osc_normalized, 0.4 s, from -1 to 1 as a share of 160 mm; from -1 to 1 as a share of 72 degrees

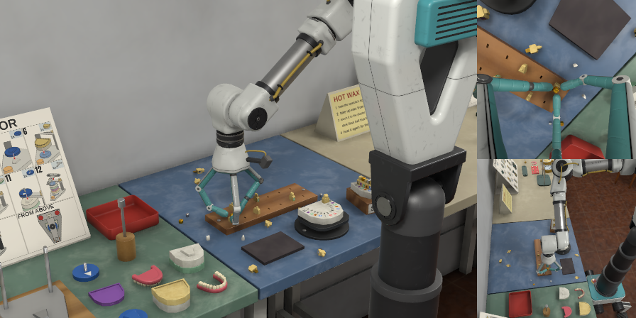R 498 23 8, 0 0 -100, -7 100 0, 17, tips 0 -15 167, 13 8 168, -13 8 168. Base. Camera -753 878 869, 74 -52 -42, -58 -82 -1

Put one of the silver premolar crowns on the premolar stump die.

[-0.001, 0.000, 0.084, 0.000, 0.000, 0.000, 0.80, 0.000, 0.000, 0.000, 0.000, 0.000, -0.006, 0.000, 0.000, 0.000, 0.000, 0.000, 0.000]
